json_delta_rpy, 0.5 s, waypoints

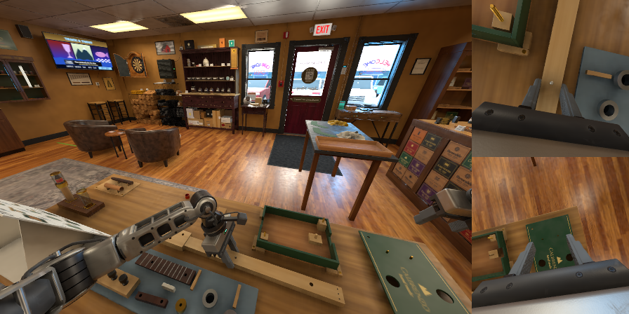R 504 -439 186, 42 -6 -91, -15 -99 0, 60. L 424 81 19, -6 -39 -92, -99 15 0, 35. Base. Camera 130 17 514, 88 16 -44, 18 -98 0

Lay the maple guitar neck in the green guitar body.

{"left": {"position": {"x": 1.2, "y": 0.3, "z": 44.9}, "grip": 0.00}, "base": {"forward": -0.1, "left": 0.0, "turn_left": 0.0}}
